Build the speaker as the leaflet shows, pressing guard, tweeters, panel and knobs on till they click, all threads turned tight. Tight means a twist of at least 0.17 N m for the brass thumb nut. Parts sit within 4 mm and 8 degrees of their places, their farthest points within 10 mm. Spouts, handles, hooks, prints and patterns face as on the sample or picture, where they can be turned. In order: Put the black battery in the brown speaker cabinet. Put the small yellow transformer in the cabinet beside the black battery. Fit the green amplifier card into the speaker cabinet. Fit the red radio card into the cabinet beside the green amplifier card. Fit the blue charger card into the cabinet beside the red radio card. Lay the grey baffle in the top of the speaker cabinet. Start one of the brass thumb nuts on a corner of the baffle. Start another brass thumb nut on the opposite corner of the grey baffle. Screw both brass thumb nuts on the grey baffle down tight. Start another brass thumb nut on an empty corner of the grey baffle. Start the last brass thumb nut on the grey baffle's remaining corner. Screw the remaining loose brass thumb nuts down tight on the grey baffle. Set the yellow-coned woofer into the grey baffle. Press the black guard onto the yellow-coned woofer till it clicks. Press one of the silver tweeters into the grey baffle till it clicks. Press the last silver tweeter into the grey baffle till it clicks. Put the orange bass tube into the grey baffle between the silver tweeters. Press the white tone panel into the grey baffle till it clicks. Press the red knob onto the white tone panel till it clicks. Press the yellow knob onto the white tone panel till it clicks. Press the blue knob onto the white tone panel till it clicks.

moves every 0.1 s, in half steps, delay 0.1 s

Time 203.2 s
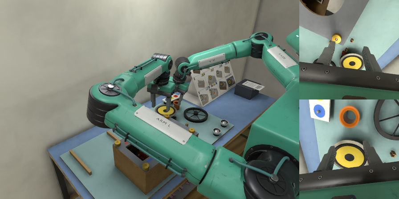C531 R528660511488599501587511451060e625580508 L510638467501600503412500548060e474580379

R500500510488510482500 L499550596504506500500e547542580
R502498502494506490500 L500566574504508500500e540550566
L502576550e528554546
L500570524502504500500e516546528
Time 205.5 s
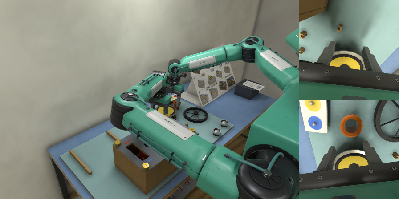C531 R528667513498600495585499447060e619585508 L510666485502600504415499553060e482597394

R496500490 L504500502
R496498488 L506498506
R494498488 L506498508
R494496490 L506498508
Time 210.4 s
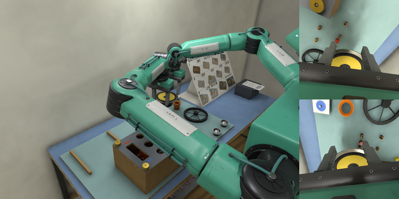C531 R527640504499600496586499449059e620571504 L511639478500600503413499549056e480581388

R489444422498494502500 L506442438504498496500e470470448
R489452416498494502500 L506452432504498498500e468478444
R489460412496494504500 L504460428504498498500
R489468408496494504500 L507466424504498498500
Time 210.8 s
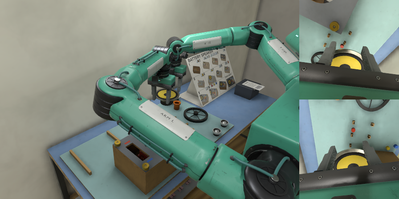C531 R525631490499600497588500452058e619565501 L510629464500600504412498547056e473575376

R489474406496494502500 L507474424
R491480404496494502500e474480482 L507480422502498496500
R491488404496492502500 L507486422502498496500
R489492404496492504500 L505490422504498498500e474496432
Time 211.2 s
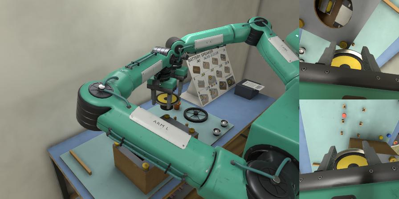C531 R524628473499600497589499454058e614560498 L510626446500600503410498544056e467573362

R491496404496494504500 L505496422504498498500e476500430
R491500404496494504500 L507502422e478506432
R491506406496492502500 L507508424504498496500e478514432
R491512412496492502500 L506510428504496496500e482512436
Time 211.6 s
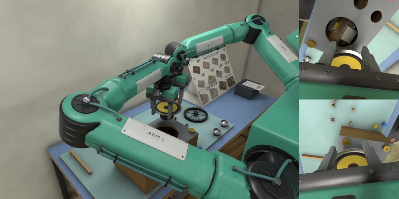C531 R523629456499600497590499457058e608557493 L509628429500600504409498541056e462573346

R491516422496492504500 L506516440
R492518438494492504500 L508516456504498498500
R494514458 L510514476504498498500
R496510472496494502500 L510510492
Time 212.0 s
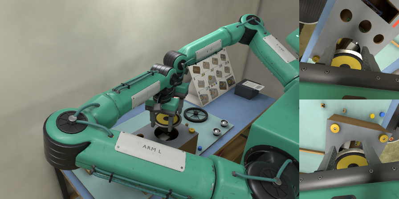C531 R521633445499600497592499461058e602558491 L509632418500600504407499538056e460576337

R498504482 L510504502
L508498506504502498500
hold
hold
R498502488 L508502508
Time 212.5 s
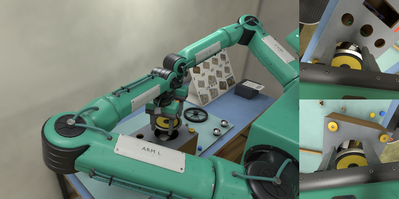C531 R521634444499600497592499462058e601558490 L509633417500600503407499537056e459576336

R498512488 L508512508
R498528488 L508526508
R498538490 L508536510
R498536490 L508536510504502498500
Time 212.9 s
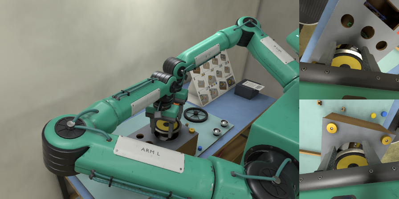C531 R521640444499600497592499462058e600561491 L509639417500600503407499537056e459579337

R498528488 L508528510
R498520488 L508518508
R500516488 L510514508e500506506
R500512488 L510512508
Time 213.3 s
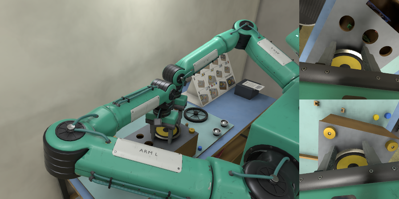C531 R522647444500600497592499462058e598563492 L509645417500600503407499537056e458582338

R498508488 L508508508
R498502490 L506502504
R500498494 L504498500
R502496500 L502496496
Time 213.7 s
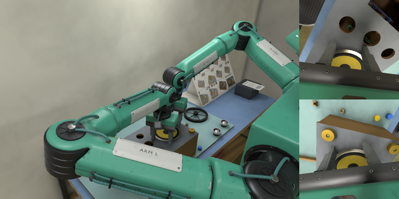C531 R522648444499600497593500462058e598564492 L509647417500600504407499537056e458582337

R504496504 L500496492
R506496508 L500498490
R506498508 L500498492
L500498494
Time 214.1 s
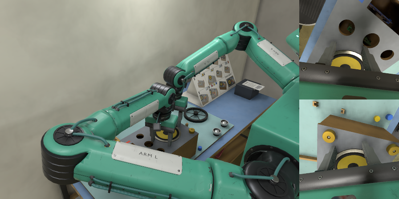C531 R522648446498600495593500463056e600565493 L508647415501600505407499538056e458583335

hold
R502498500
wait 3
R504498500 L504498502
hold
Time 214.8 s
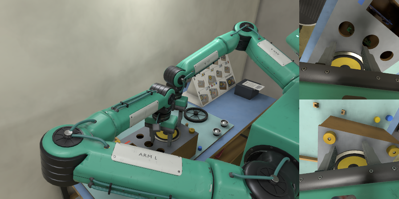C531 R522648446498600495593500463056e600565494 L508647415501600505407499538056e458583335

hold
L504498500
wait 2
R504482500 L502484498
R506464504500498500500 L496470496
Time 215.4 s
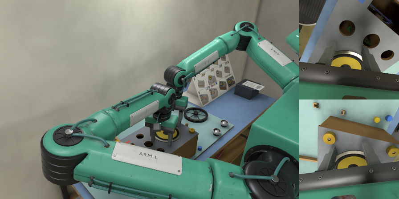C531 R522648446499600495593500463056e601565494 L509647415501600505407499538056e458583335

R514456516500490500500 L474458490500500502500
R524458530500480500500 L448456480498500502500
R540476556502476500500 L424460471e500494436
R553494576502476500488 L410466467498500500500
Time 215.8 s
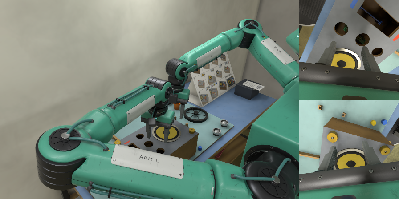C531 R526639451499600495596500472056e609563497 L501638412500600504407499538056e458581325

R561512584502478500500 L406472465498500502500
R559524584502482500500e572522532 L406478465
R559532584502484500500 L404480465498500502500
R559536584502484500500 L400482463
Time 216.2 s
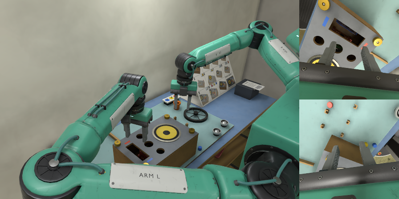C531 R538643469499600496599500487044e625568504 L480633405500600503407499538056e458583311

R559540582502484498500 L402484463e506508458
R557544580502482498500 L402486463498500502500e506506464
R555546578502482500500 L404486463e506504470
R553548576502482500500 L404488463
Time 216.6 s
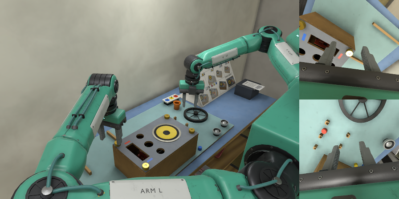C531 R550652486500600497600500500044e640575509 L459630397500600502407500538056e460585302

R552552574504480500500 L402486463
R548554568504478500500 L402488463498500502500
R534544546502480500500e524520504 L404490463
R518530524502484500500e508510502 L410492465498500502500
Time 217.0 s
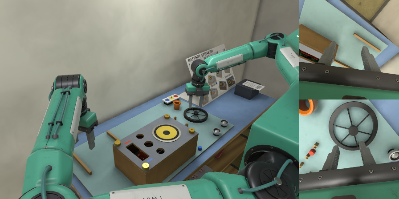C531 R560663501500600499599500514044e650582510 L438627389500600501407500538056e460587299

R508514508 L428494474498500502500
L454494482
R502498500 L480494492
L496496498
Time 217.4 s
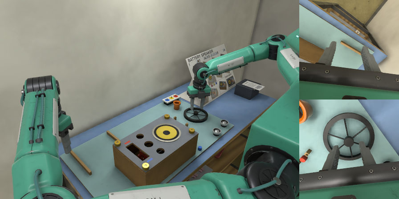C531 R561666503501600499598500520044e650583511 L424626384500600500407500538056e460587299

hold
hold
hold
hold
R502514498500498502500
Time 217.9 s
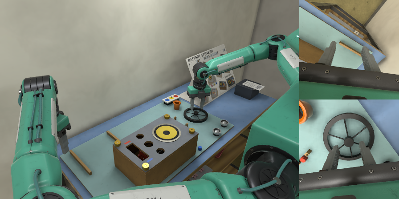C531 R561666503501600500598500520044e650583511 L424626384500600500407500538056e460587299

R500530498
R502538500
R502536500
R502522500
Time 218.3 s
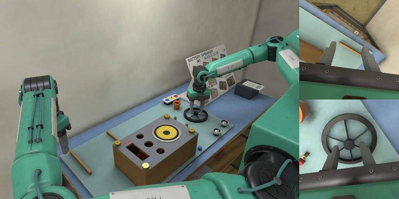C531 R561672503500600499598500521044e649586511 L424626384500600500407500538056e460587299

R502508498
R502500498
hold
R502498500500500500460
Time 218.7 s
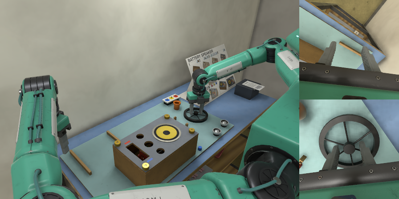C531 R561675503500600500598500521044e649587511 L424626384500600500407500538056e460587299

R502498500500500500460
R502500500500500500469
hold
R502498500
R502484500
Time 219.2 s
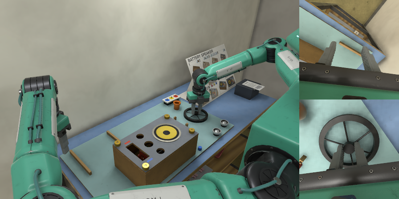C531 R561674503500600500598500521024e649587511 L424626384500600500407500538056e460587299

R502464498
R498436490
R490414482e496460492
R480408466 L502498498
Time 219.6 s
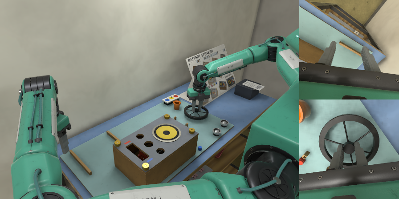C531 R561665502500600500598500521024e650581510 L424626385500600500407500538056e460587299

R470414450
R462428436500498500500
R456438428
R453448420e436464486
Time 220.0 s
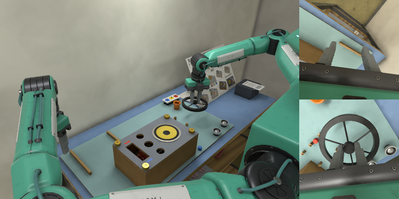C531 R554648491500600500598500521024e642573508 L424626384500600500407500538056e460587299

R451454416e428464482
R451464416e426470480
R449468416498498500500e422472475
R449474414
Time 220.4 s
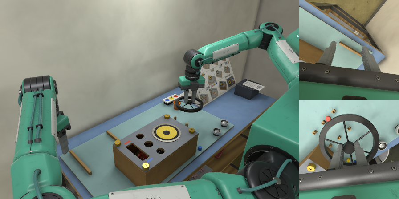C531 R543639473500600500598500522024e627566504 L424626384500600500407500538056e460587299

R449478412
R449484412
R447488412500498502500
R447494412
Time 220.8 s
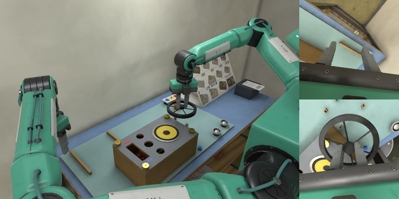C531 R531635455500600500597500522024e610562497 L424626384500600500407500538056e460587299

R449500410
R451510416500498500500
R455518422
R468524444e444508466
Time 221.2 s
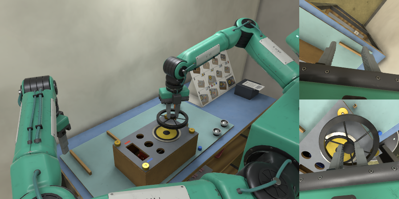C531 R519637436501600500597499524024e592562487 L424626384500600500407500538056e460587299

R484524470e468508482
R496514490e486508494
hold
hold
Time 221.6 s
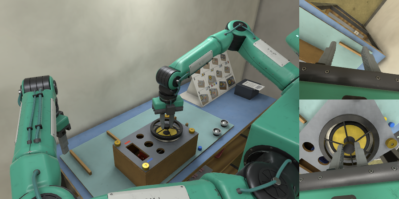C531 R515641430500600500597500524024e588562484 L424627384500600500407500538056e460587299

hold
R504506498
R504514498
R504518498
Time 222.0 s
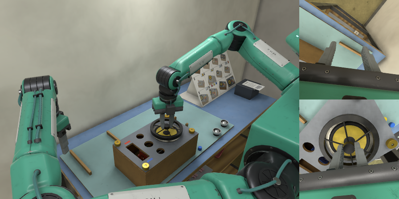C531 R516642430500600500597500524024e588563484 L424626384500600500407500538056e460587299

R502516500
R502516500
R502516498
R502524498
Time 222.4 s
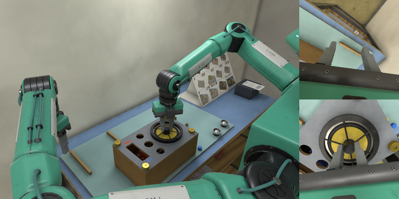C531 R516645430500600500597500524024e587564484 L424626384500600500407500538056e460587299

R502534498
R502542498
R502546498
R502536498
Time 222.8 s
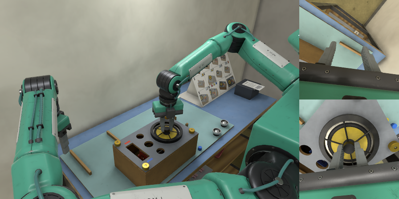C531 R516645430500600500597500524024e587565485 L424626384499600500407499538056e460587299

R502522498
R502508498
R502496498
R502492498
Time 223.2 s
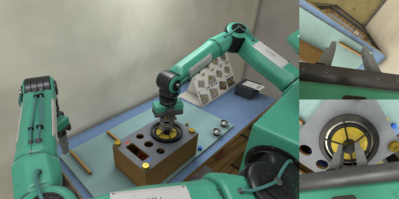C531 R516645430500600500597500524024e587564485 L424627384500600500407500538056e460587299

hold
hold
hold
R502492498500498500510
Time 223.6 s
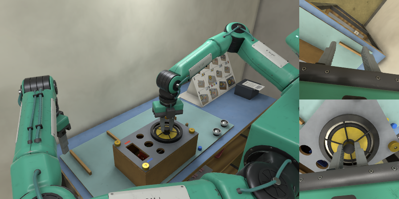C531 R516645430500600500597500524024e587564485 L424626384500600500407500538056e460587299

hold
hold
hold
R504498502
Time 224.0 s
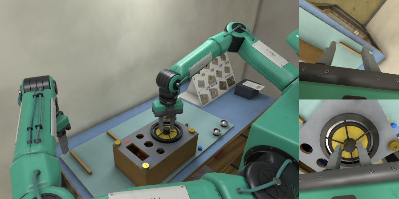C531 R515644430500600500597500525034e587564484 L424626384500600500407500538056e460587299

R506484502
R510466504
R532460518500496500500
R556468534500494500500
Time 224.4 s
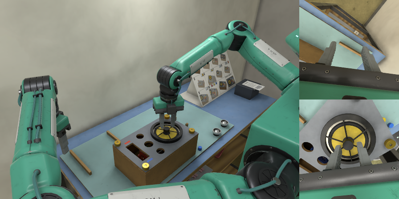C531 R518639432500600500597500526034e591561486 L424627384500600500407500538056e460587299

R580484551500494500500
R594500559500494500525
R598514561498494500500e596508551
R596520561500496500500
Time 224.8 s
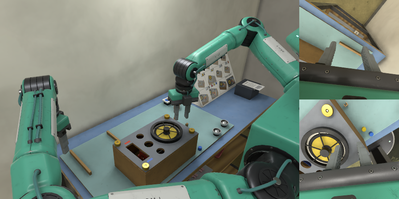C531 R536638444500600499595501530056e610561496 L424626384500600500407500538056e460587299

R596526561500496500500
R594528559500496500500
R596532561500496498500
R596534561500496498500e606532527
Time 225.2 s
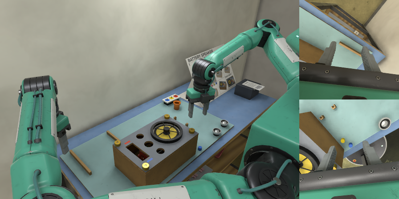C531 R556644456500600499595501533059e633566505 L424626384500600500407500538056e460587299

R594538559500496500500e610536521
R592540559502496500500e610540515
R592542559502496500500e610546507
R590544557500494498500e612546501
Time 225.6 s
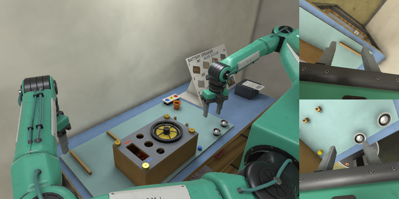C531 R575653469499600500593501536059e658575508 L424626384500600500407500538056e460587299

R588546555500494498500
R582548551502494500500
R562544538502496500500
R538534522500496498500
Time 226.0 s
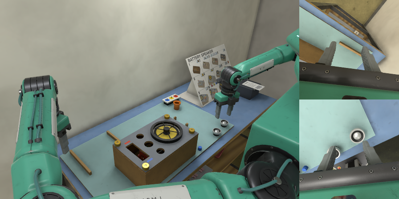C531 R592663479499600499592501539059e679586505 L424626384500600500407500538056e460587299

R516518510
R506506504500498500500
hold
hold
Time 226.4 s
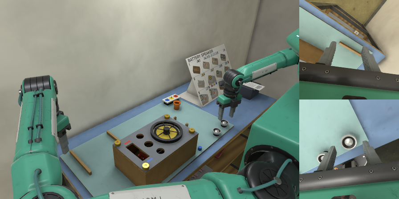C531 R594665481500600499591501541059e681587505 L424626384500600500407500538056e460587299

R500498498
R500498498
R500498498
R498498498
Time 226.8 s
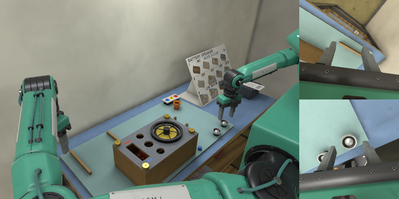C531 R594665481500600499591500541059e681587505 L424626384500600500407500538056e460587299

hold
hold
hold
R504514498
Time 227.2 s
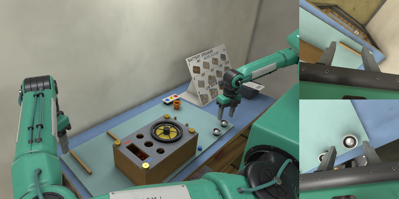C531 R593665481500600499591500541059e680587505 L424626384500600500407500538056e460587299

R504530498502500500500
R504536498
R502532500e492524506
R502520500e496522504
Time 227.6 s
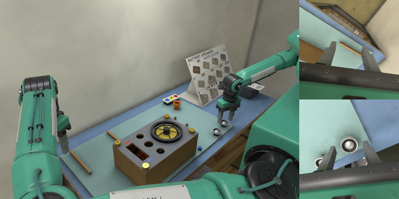C531 R593672480500600500591500541059e679590506 L424626384500600500407500538056e460587299

R502508500
hold
hold
R502500498500502500460
R502500498500502500460
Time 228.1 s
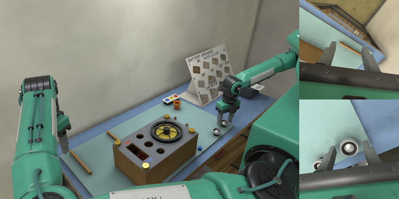C531 R593673481500600500591500541059e679592506 L424626384500600500407500538056e460587299

R502498498500500500460
R502498500500498500490
R500496500500500500490
R500482498500500500490
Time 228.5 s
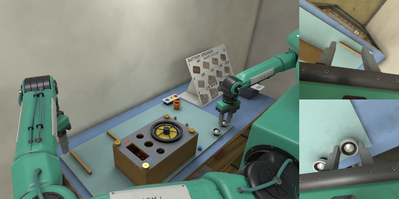C531 R594673481500600500591500541041e679592506 L424626384500600500407500538056e460587299

R498462496
R484440484
R468424468
R450422454e432448512
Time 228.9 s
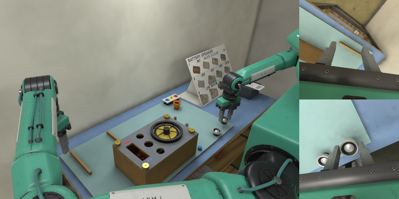C531 R591664478500600500591500541041e676587507 L424626384500600500407500538056e460587299

R440432444e414444511
R434440438e400444507
R430446436e396450503
R430454434e394454497
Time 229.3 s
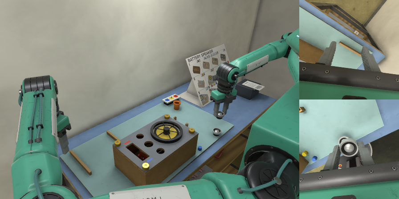C531 R578650467501600500591499541041e656575508 L424626384500600500407500538056e460587299

R428456432e392456491
R428460432e392460483
R426464432e394464477
R424466429e392468471
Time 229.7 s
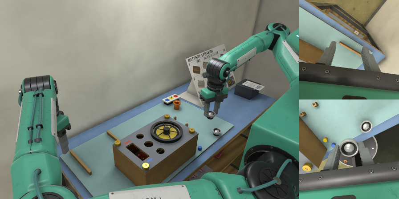C531 R562641452501600500591499541041e633566505 L424627384500600500407500538056e460587299

R424468429e394472465
R426472430e400476461
R426474430e402480455
R424478429e406484451
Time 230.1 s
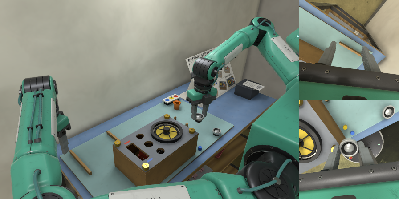C531 R545635437501600500591499541041e611560496 L424627384500600500407500538056e460587299

R422482427
R424486427
R422488427
R424496429
